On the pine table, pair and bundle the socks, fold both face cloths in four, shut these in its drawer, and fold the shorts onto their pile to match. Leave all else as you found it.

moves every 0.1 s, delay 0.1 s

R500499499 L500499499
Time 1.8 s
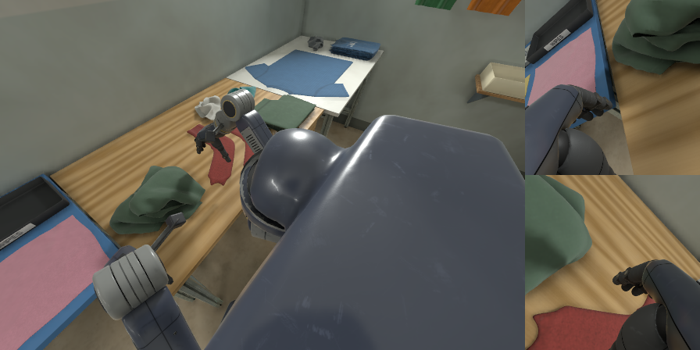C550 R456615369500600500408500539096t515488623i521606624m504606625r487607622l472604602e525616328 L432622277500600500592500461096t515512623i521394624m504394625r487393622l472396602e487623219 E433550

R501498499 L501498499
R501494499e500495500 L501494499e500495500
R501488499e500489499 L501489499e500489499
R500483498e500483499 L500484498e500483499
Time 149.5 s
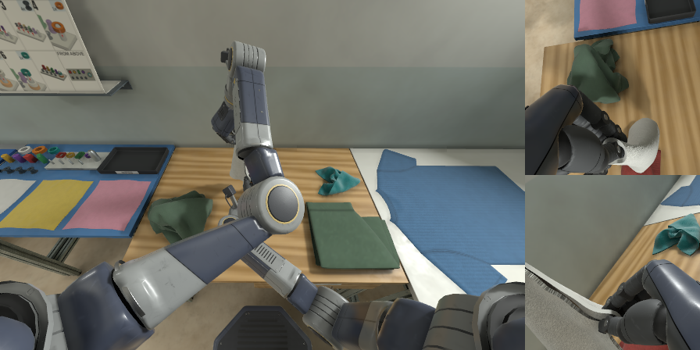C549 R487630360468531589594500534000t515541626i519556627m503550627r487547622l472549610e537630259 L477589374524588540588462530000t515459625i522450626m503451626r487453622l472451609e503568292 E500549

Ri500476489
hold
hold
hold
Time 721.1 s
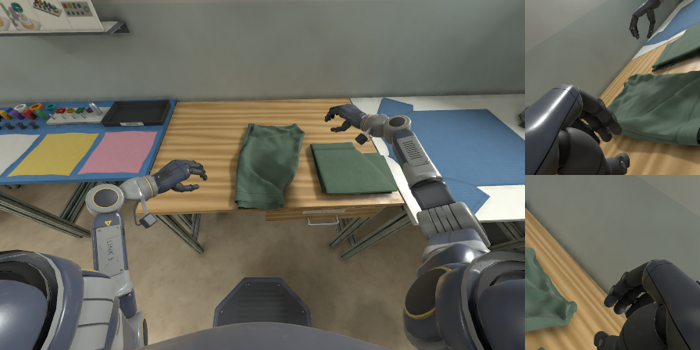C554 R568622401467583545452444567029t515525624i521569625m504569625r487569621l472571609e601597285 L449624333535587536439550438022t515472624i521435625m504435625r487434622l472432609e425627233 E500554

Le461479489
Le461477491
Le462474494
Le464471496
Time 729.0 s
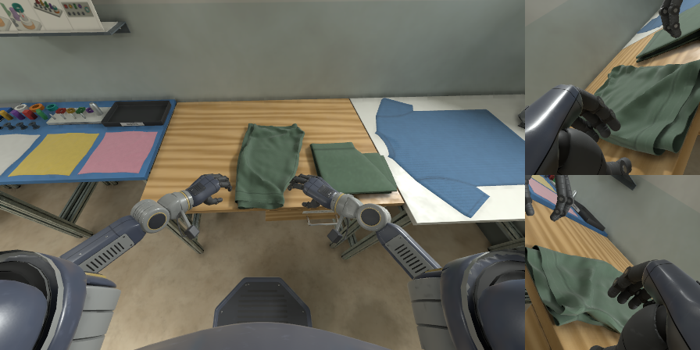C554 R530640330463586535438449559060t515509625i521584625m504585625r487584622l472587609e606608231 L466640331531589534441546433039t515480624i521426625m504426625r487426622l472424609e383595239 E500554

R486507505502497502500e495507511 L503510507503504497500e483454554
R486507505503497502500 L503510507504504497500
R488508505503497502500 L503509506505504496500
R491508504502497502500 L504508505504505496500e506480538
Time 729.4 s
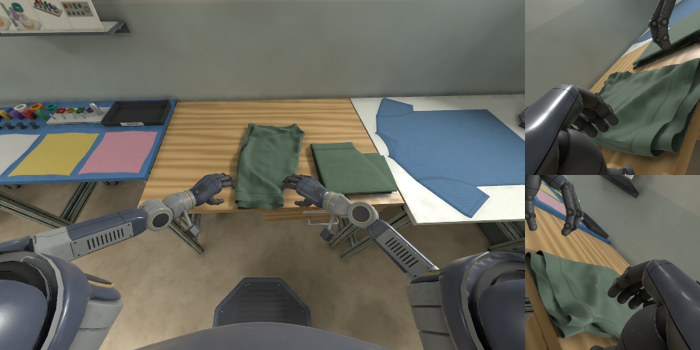C554 R524643332459584535437446555060t515509625i521584625m504585625r487584622l472587609e605610236 L468644334537586536439552440050t515486624i521421625m504421625r487420622l472418609e378578260 E500554

R492508502502498502500 L505508503503504497500e508490529
R494510502 L505509503502502498500e507502516
R496511502500499501500 L505510502e505509507
R496511501 L505511501e505511504
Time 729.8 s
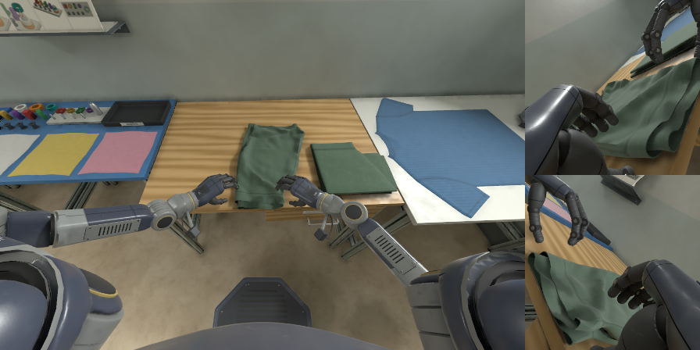C554 R520647334456582536437443552060t515509625i521584625m504585625r487584622l472587609e599615237 L470648336543582538439558446050t515486624i521421625m504421625r487420622l472418609e380573272 E500554

R496509501 L505509501e504509503
R497507501 L505506501e504508503
R496504501 L506503502e503507502
R495502501 L506502502e502506501
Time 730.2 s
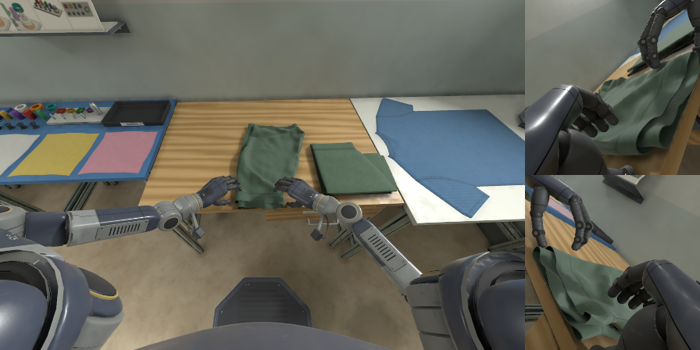C554 R518651335455582536437442552058t515511624i521584625m504585625r487584622l472587609e596618238 L473652337543582538439558446049t515484624i521421625m504421625r487420622l472418609e382578274 E500554

R494502502 L507501502e503507501
R493502502t501497500 L508501501t500503500e503508500
R492502501 L509501501e503509500
R492502501 L509501501t500504501e503509500
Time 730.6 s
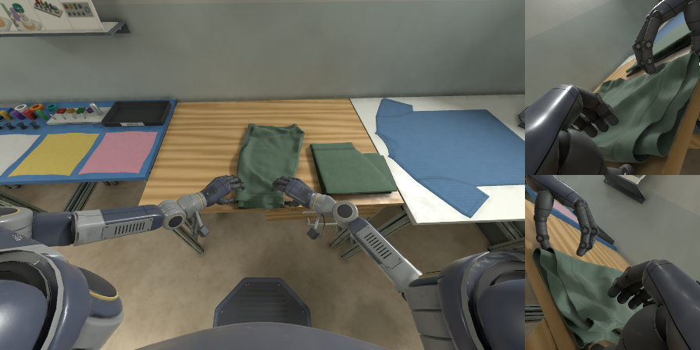C554 R516652336455582536436443552058t514511624i521584625m504585625r487584622l472587609e596618240 L475653338543582538439558446048t515484624i521421625m504421625r487420622l472418609e383580274 E500554

R491502500t501496500 L510501501e504511499
R490502500t502495500 L510501500t501504501e504510499
R491502500 L508502500e503509499
R493502500 L507502500e503508499
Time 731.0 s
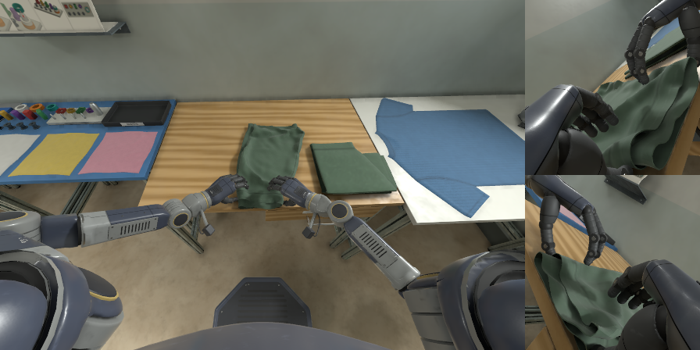C554 R512652336455582536436443552059t514511624i521584625m504585625r487584622l472587609e595618243 L479652339543582538439557446049t514484624i521421625m504421625r487420622l472418609e385584274 E500554

Lt502504500e502505500
L502502499t503505500
Rt503496501
hold
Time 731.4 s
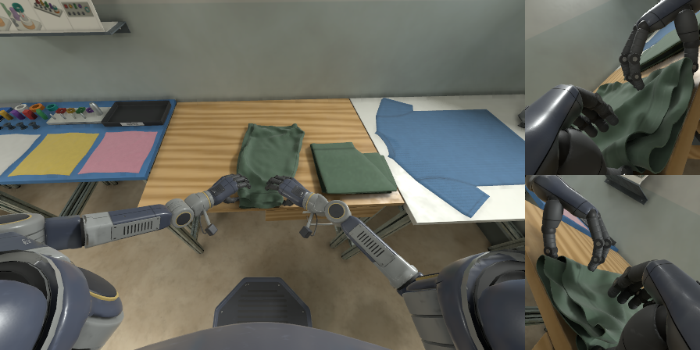C554 R511651336456582536436443552059t514510624i521584625m504585625r487584622l472587609e595618243 L480652339543582538439557446049t514485624i521421625m504421625r487420622l472418609e385585273 E500554

Rt503498501i500499500m500499500r500499500l500499500 Lt503503501i500501500m500501500r500501500
Rt502503500i500495500m500495500r500495500l500495500 Lt502497500i500505500m500505500r500505500l500504500
Rt501503500l500495500 Lt502496500
Rt501504500i500495500m500495500r500495500l500495500 Lt501496500i500505500m500505500r500505500l500504500
Rt501504500i500495500m500495500r500495500l500495500 Lt501496500i500504500m500505500r500505500l500504500
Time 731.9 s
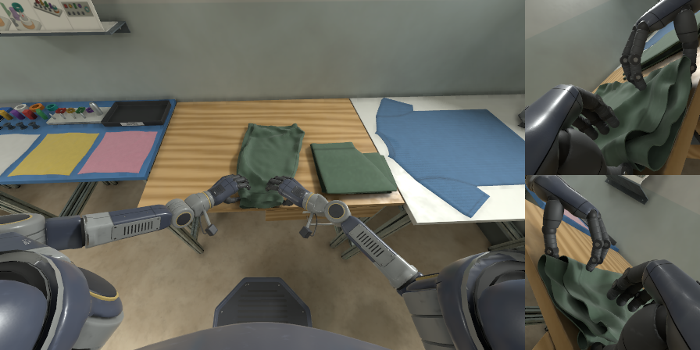C554 R511652336455582536436443552051t515514624i521580625m504580625r487580622l472582609e595618243 L481652339543582538439557446042t515481624i521425625m504425625r487425622l472422609e385585273 E500554

Rt500504500i500495500m500495500r500495500l500495500 Lt500497500i500504500m500505500r500505500l500504500
R499500499t500504500i500496500m500495500r500495500l500495500 Lt500497500i500504500m500505500r500505500l500504500
Rt500504500i500496500m500495500r500495500l500495500 Lt500496500i500504500m500505500r500505500l500505500
Rt500504500i500496500m500495500r500495500l500495500 Li500504500m500505500r500505500l500505500
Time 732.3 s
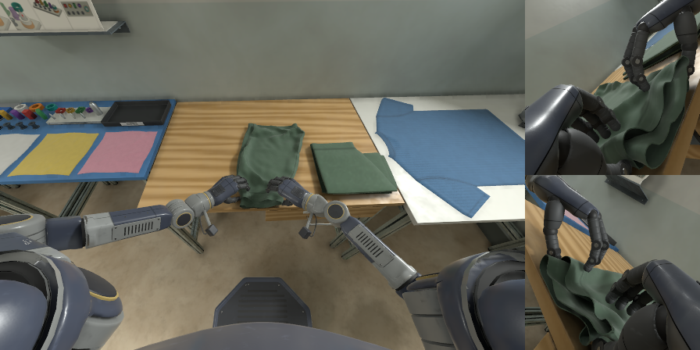C554 R511652336455582536436443552041t515518624i521574625m504574625r487574622l472576609e595619243 L481653339543582538439557446033t515478624i521430625m504431625r487431622l472426609e385585273 E500554

Rt500504500i500496500m500495500r500495500l500495500 Lt500496500i500504500m500505500r500505500l500505500
Rt500504500i500496500m500495500r500495500l500495500 Lt500496500i500504500m500505500r500505500l500505500
Rt500505500i500496500m500495500r500495500l500495500 Lt500496500i500504500m500505500r500505500l500505500
Rt500505500i500496500m500495500r500495500l500495500 Lt500496500i500504500m500505500r500505500l500506500
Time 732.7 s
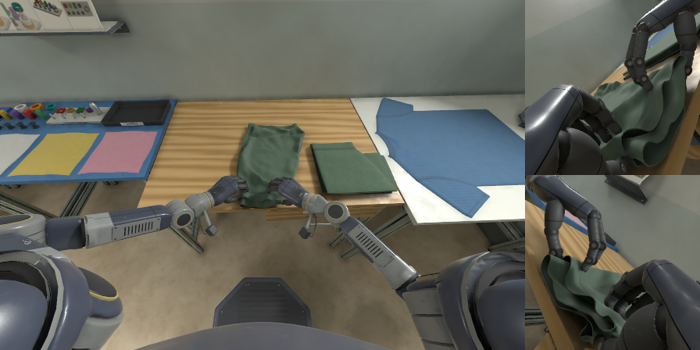C554 R511652336455582536436443552030t515523625i521568625m504567625r487567622l472569609e595619242 L481652339543582538439558446022t514474624i521436625m504438625r487438622l472434609e385585273 E500554

Rt500505500i500496500m500495500r500495500l500495500 Lt501495500i500504500m500505500r500506500l500506500
Rt500505500i500496500m500495500r500495500l500495500 Lt501495500i500504500m500505500r500506500l500506500
Rt500506500i500496500m500495500r500495500l500495500 Lt500495500i500505500m500505500r500506500l500506500
Rt500506500i500496500m500495500r500495500l500495500 Lt500495500i500505500m500505500r500506500l500506500
